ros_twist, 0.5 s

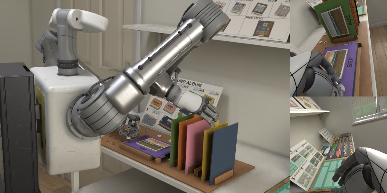R 545 -78 284, 76 8 -65, 15 -99 5, 12, tips 16 36 134, 25 65 135, 6 65 135, -12 66 131. L 414 364 63, -14 -17 -98, -79 61 1, 4, tips 17 -36 123, 18 -65 124, 7 -49 68, -11 -47 60. Base. Camera -233 -1168 697, 41 87 -26, 91 -42 3

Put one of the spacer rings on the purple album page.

right_twist: {linear: {x: 0.000, y: 0.000, z: 0.000}, angular: {x: 0.00, y: 0.00, z: 0.00}}
right_gripper: {position: 0.013}
right_thumb: {thumb_x: 0.000, thumb_y: 0.000, thumb_z: 0.000}
right_index: {index_x: 0.000, index_y: 0.000, index_z: 0.000}
right_middle: {middle_x: 0.000, middle_y: 0.000, middle_z: 0.000}
right_ring: {ring_x: 0.000, ring_y: 0.000, ring_z: 0.000}
left_twist: {linear: {x: 0.000, y: 0.000, z: -0.025}, angular: {x: 0.00, y: 0.00, z: 0.00}}
left_gripper: {position: 0.000}
left_thumb: {thumb_x: 0.000, thumb_y: 0.000, thumb_z: 0.000}
left_index: {index_x: 0.000, index_y: 0.000, index_z: 0.000}
left_middle: {middle_x: 0.000, middle_y: 0.000, middle_z: 0.000}
left_ring: {ring_x: 0.000, ring_y: 0.000, ring_z: 0.000}
cmd_vel: {linear: {x: 0.000, y: 0.000}, angular: {z: 0.000}}
